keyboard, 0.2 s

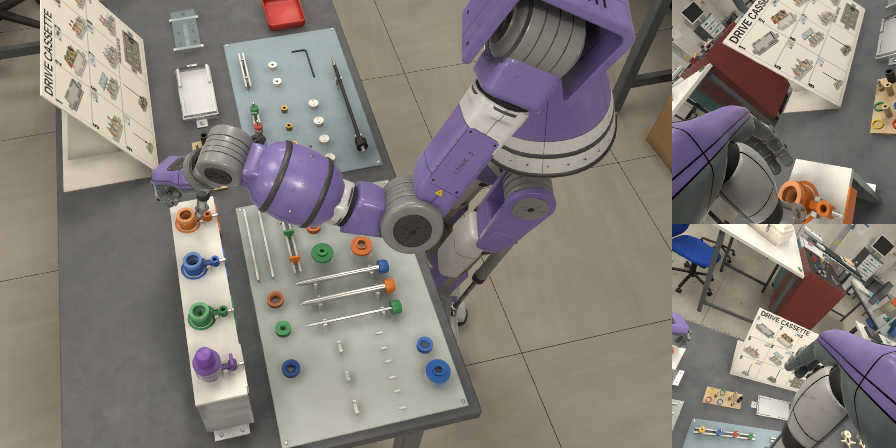R -59 661 953, 0 100 0, -99 0 11, 96, tips 15 -12 123, 21 106 124, 4 106 125, -13 107 122. L -254 980 722, -8 99 -7, 85 3 -52, 39, tips 15 -19 125, 24 -73 125, 6 -74 126, -10 -40 66. Base. Camera 1141, 0 82 57, 100 0 0

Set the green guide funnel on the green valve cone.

L> d32 r11 w25 e1 x1
